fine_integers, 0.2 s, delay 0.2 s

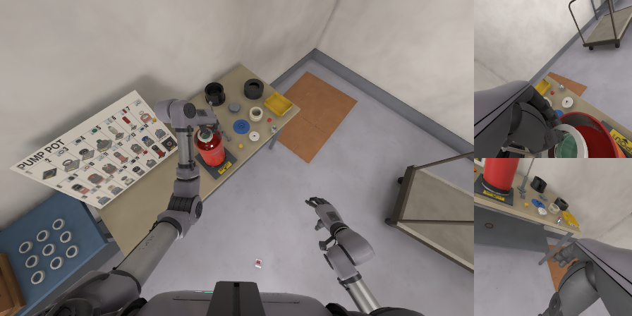R 230 -340 173, 0 0 -100, 99 15 0, 96, tips 15 -12 123, 26 105 124, 5 106 125, -16 106 122, -40 102 103. L 566 123 307, 0 -1 -100, -50 87 -1, 4, tips 16 -36 124, 21 -54 126, 5 -56 125, -12 -43 55, -28 -40 51. Base. Camera 215 1 924, 35 1 -94, 2 -100 0
22989,-33955,17252,20446,23848,27,9600,1502,-1206,12306,2592,10542,12444,500,10633,12532,-1610,10618,12174,-3972,10202,10319,56563,12349,30670,-8137,30315,-105,360,1555,-3632,12443,2103,-5431,12601,500,-5552,12513,-1178,-4289,5548,-2779,-4036,5067,0,0,0

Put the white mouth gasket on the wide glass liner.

22987,-33956,17257,20445,23848,28,9600,1499,-1201,12307,2592,10539,12445,500,10631,12533,-1610,10615,12175,-3972,10200,10320,56556,12240,30276,-8165,30404,-216,0,1743,-5059,11965,2005,-4455,12220,500,-5088,12295,-1163,-4253,5578,-2760,-4050,5050,18,-12,0
